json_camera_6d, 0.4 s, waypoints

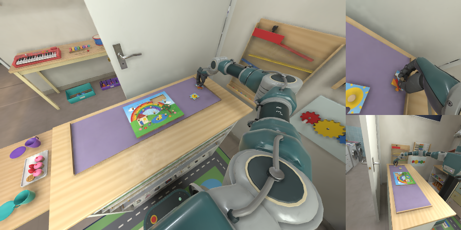R 193 -221 823, -1 63 78, -37 -72 58, 7, tips 16 35 124, 24 56 126, 6 57 126, -9 41 66, -21 39 59. Base. Camera 539, 0 -62 -78
{"arm": {"position": [0.193, -0.221, 0.823], "rotation": [-0.928, 0.285, -0.238, -0.371, -0.722, 0.583], "gripper": 0.007, "thumb": [0.016, 0.035, 0.124], "index": [0.024, 0.056, 0.126], "middle": [0.006, 0.057, 0.126], "ring": [-0.009, 0.041, 0.066], "little": [-0.021, 0.039, 0.059]}, "base": [0.000, 0.000, 0.000]}

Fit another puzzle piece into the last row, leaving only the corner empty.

{"arm": {"position": [0.193, -0.219, 0.823], "rotation": [-0.926, 0.291, -0.241, -0.378, -0.720, 0.582], "gripper": 0.000, "thumb": [0.016, 0.039, 0.123], "index": [0.023, 0.051, 0.125], "middle": [0.006, 0.054, 0.124], "ring": [-0.010, 0.041, 0.064], "little": [-0.021, 0.039, 0.057]}, "base": [0.000, 0.001, 0.001]}
